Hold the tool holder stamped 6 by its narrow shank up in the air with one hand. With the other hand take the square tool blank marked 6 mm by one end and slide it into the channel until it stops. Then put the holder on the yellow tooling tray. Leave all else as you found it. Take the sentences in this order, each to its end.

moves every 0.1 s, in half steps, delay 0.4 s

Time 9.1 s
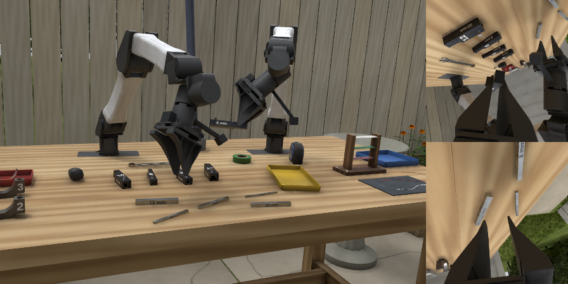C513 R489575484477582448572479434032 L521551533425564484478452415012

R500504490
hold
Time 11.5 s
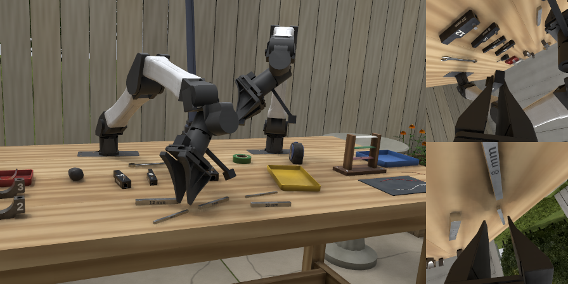C513 R488587473465575444575486435032 L519549533422561485474448419012

R502532500
R503526504508498497500
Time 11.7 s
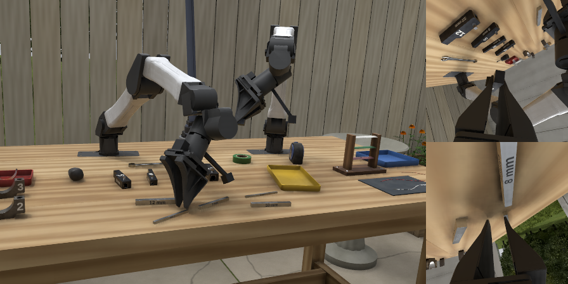C513 R487589474463575445575488435022 L519549533422561485474448419012

hold
hold
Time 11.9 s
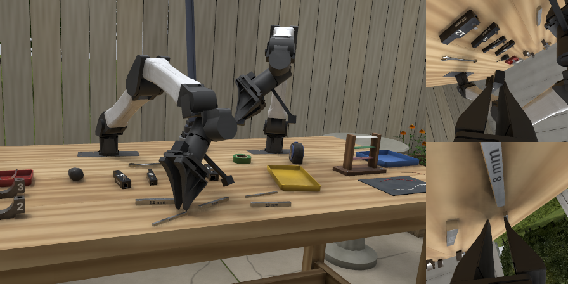C513 R487589471464573442574485435022 L519549533422561485474448419012

R508502490500498490512
R507500481498500486500
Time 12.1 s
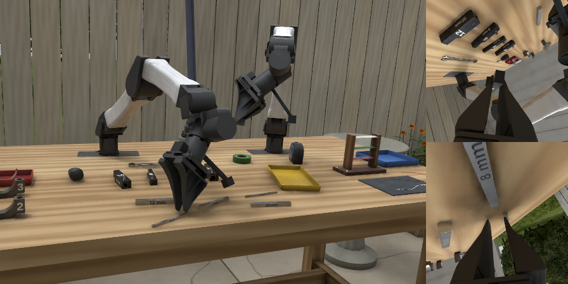C513 R487590469464573441574484435022 L519549533422561485474448419012

R499512482502500487500
R486532492511500494500
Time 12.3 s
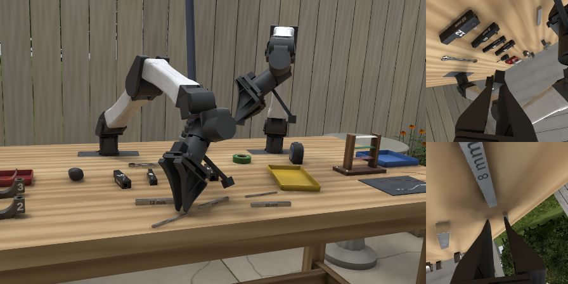C513 R487590469465573441574483435022 L519549533422561485474448419012

R483540497513500496500
R486536492509500494500
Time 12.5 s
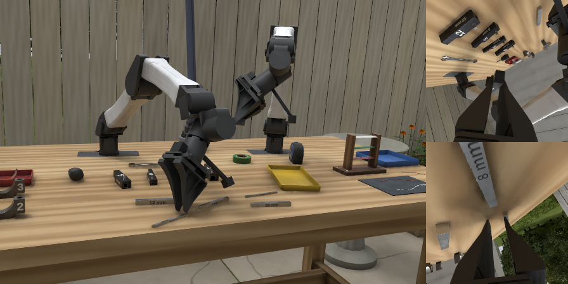C513 R488589468466572440574480435033 L519549533422561485474448419012

hold
hold
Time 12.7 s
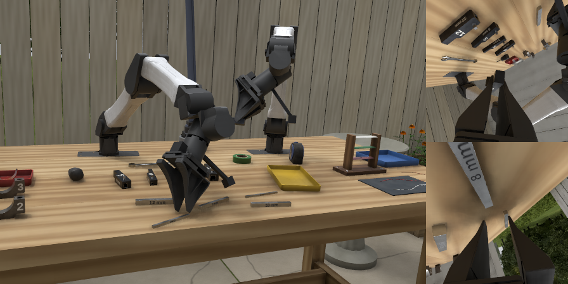C513 R488589468468573440574479436033 L519549533422561485474448419012

hold
R494510499502500498500
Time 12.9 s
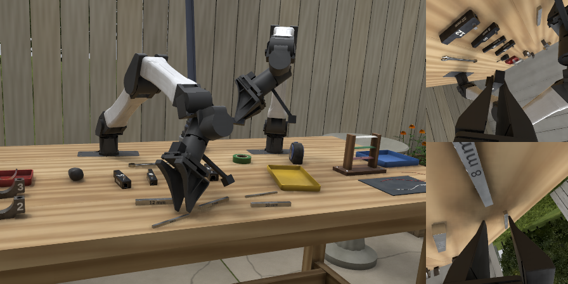C513 R488589468470575441574480436034 L519549533422561485474448419012

R506472497497498492500
R504458497499490494500
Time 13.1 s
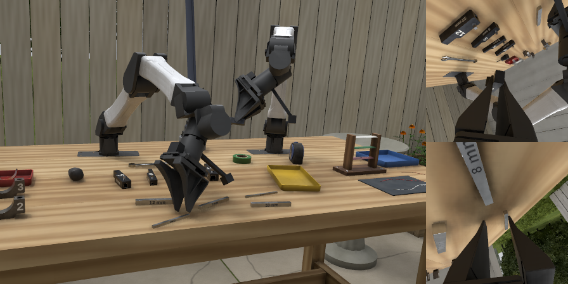C513 R488589468472575441574478437033 L519549533422561485474448419012

R499456496502482500500
R497468492505472505500
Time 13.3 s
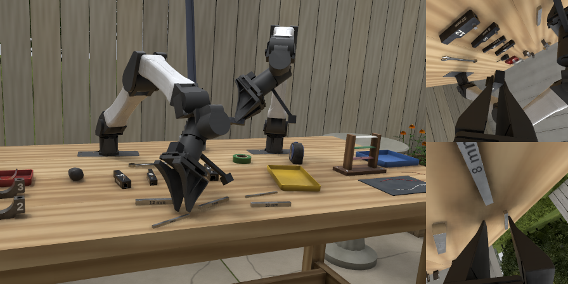C513 R488589468472575440574477437033 L519549533422561485474448419012

R496490491510464508500
R495512493512462512500
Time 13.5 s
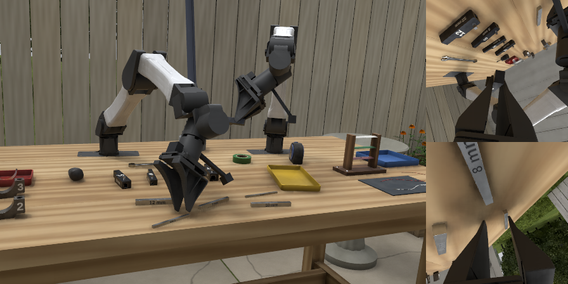C513 R488589468473575439574475437034 L519549533422561485474448419012

R498524488512462512500
R500528490510466510500
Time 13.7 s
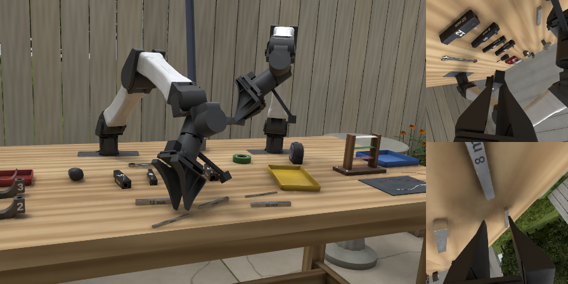C513 R487588468474575440575476438034 L519549533422561485474448419012

R507514482503472506500
R508510486
